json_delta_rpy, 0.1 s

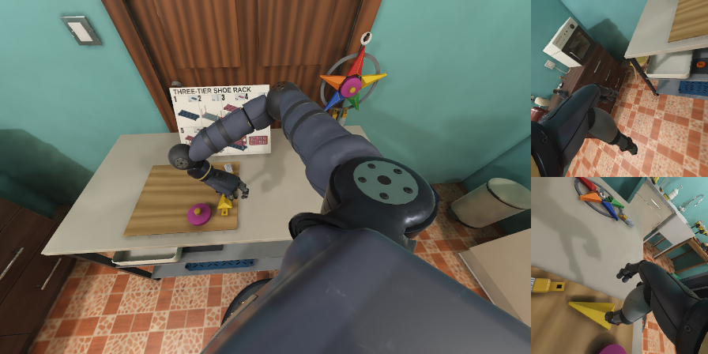R 419 -241 76, 0 0 -100, -82 -58 0, 71, tips 14 3 124, 24 90 126, 6 90 125, -10 40 66, -21 39 60. L 333 382 188, 0 0 -100, -100 0 0, 96, tips 15 12 123, 21 -106 124, 4 -106 125, -13 -107 122, -28 -104 102. Base. Head -49 52. Camera 99 -56 625, 40 -46 -79, -76 -65 0

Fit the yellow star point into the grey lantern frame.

{"right": {"position": {"x": 5.5, "y": 8.0, "z": -3.7}, "rotation": {"roll": -0.3, "pitch": 0.2, "yaw": 2.7}, "grip": 0.75}}
